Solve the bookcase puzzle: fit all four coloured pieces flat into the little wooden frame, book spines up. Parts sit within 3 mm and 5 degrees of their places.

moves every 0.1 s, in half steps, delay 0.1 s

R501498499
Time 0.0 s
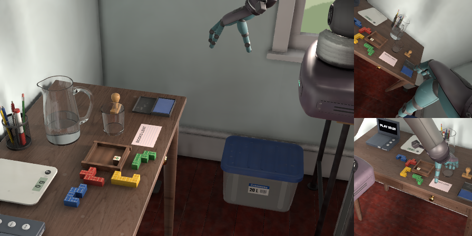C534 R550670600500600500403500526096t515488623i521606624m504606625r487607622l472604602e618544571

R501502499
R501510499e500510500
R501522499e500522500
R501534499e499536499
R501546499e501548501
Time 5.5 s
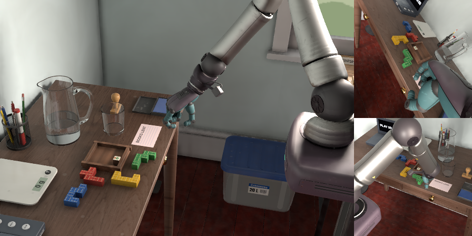C534 R509730570500600500408500462015t516525606i518566606m506543573r490540565l479539558e580605570

R366512399500438503500t501508498i502492497m500500498r500501498l500501498
R364512400500438503500t500501500i500501500m500500501r499500500l501500500
R366512402501438501500i499504501m500500501r500500501l500500501
R366512402500438500500
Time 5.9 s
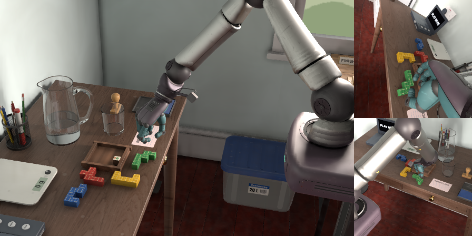C534 R487732555500600500426500433010t517529605i518563606m506543573r490540565l479539558e561613565

R366512402500438500500
R370514403500440500500e388604430
R374516408500444500500
R391524419501450501500
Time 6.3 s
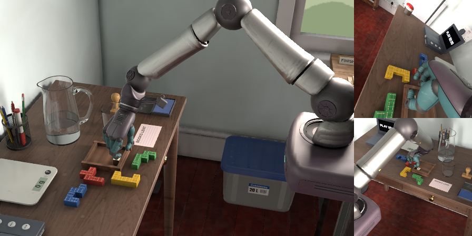C534 R466734540500600500452500412015t517526606i517568607m506543574r490540566l479539560e543626556

R410530434501460501500
R438536457500472503500
R464534474499482501500
R483526488
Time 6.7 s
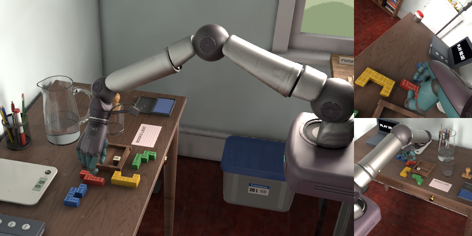C534 R450739528501600500475501403015t517526606i517568607m506543574r490540566l479539560e530644546

hold
hold
hold
hold
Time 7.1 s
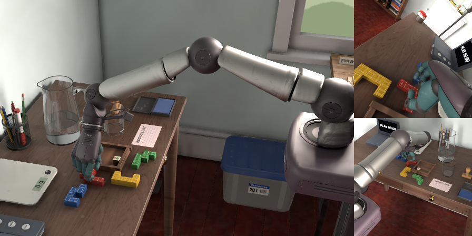C534 R448742526500600500479500402015t517526606i517568607m506543574r490540566l479539560e528651544

hold
hold
hold
R504496501
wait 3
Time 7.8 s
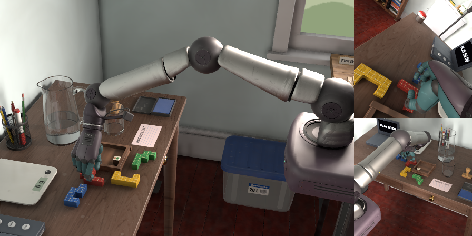C534 R448742527500600500479500402015t517526606i517568607m506543574r490540566l479539560e528650544

R503500500
R500516500
R500530500501500501500
R500536500
R501530501
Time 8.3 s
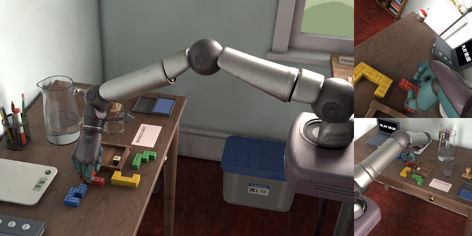C534 R448745527500600500479500402015t517526606i517568607m506543574r490540566l479539560e528652544

R501520501
R501512501
R501506501
hold
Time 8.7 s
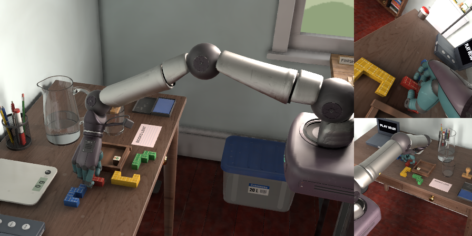C534 R448749527500600500479500402015t517526606i517568607m506543574r490540566l479539560e527655544

hold
hold
Rt501505500i501495500
hold
Rt500504500i500495500
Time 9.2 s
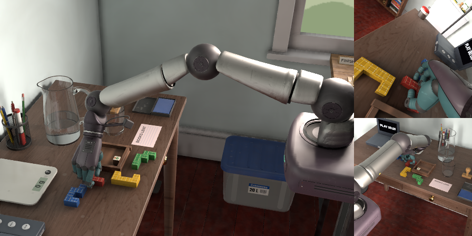C534 R448749527500600500479500402012t517528606i518566608m506543574r490540566l479539560e527655544

Rt500502500i500495500
hold
Rt500498500i500499500
Rt500501498i500498498m500500499r500500499l500500499
Rt500505497i501495497m500500497r500500497l501500497
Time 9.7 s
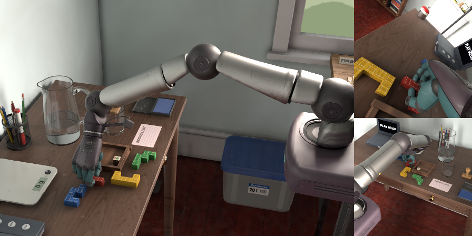C534 R448749527500600500479500402008t518529607i518562608m506543574r490540566l479539560e527655544

R503496500
R503480500t501506499i501493498m500500497r500500497l501500497
R503462500m500500497r500500497
R503444500t500506498i501492497m500500497r500500497l500500498
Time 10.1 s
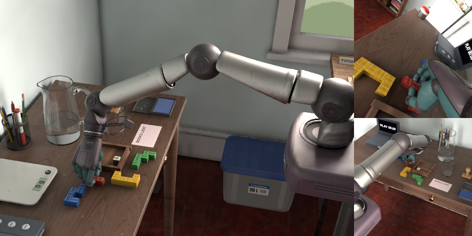C534 R448748527500600500479500402007t518531606i518561608m506543571r490540563l479539557e527655544

R503438503500504500500t500507497m500500497r500500497l500500498
R504442510500524500500
R504454521500546500500m500500497r500501497l500501498
R507470533499572499500
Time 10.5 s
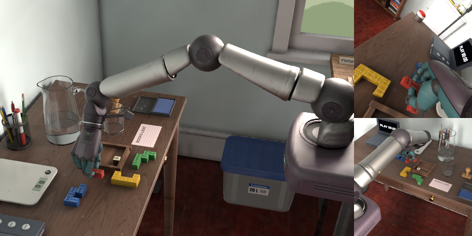C534 R448740527500600501476500403006t518531607i518561608m506543567r491540560l479539554e529648545

R508482543500592500500m500500497l500501498
R508492548500604500500m500501498r499501498
R509496550500608500500e531420492
R509498550499610501500e523430475
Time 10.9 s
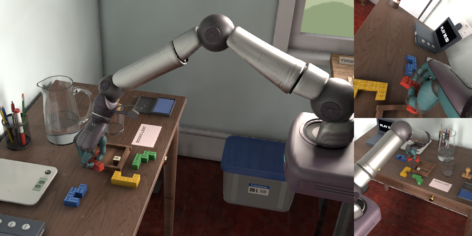C534 R448736533501600500432501427007t518531607i518561608m506544564r490542557l478541552e536631548

R508498551501610501500m500501499r500502499l500501499e513438456
R508498551501612501500e502448434
R508498551501610501500e489458399
R508498548501608501500e475474360
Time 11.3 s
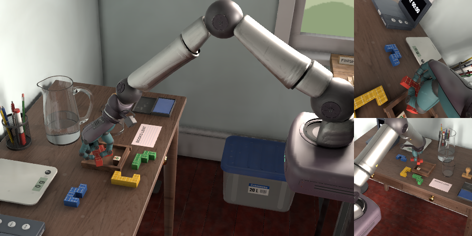C534 R449736540501600500404501471007t518531607i518561608m506545563r490543556l478542551e538624543

R506498547503604500500e466498321
R505496543503596500500e463528296
R502494540501588501500e465562283
R502492537501584501500e471596286
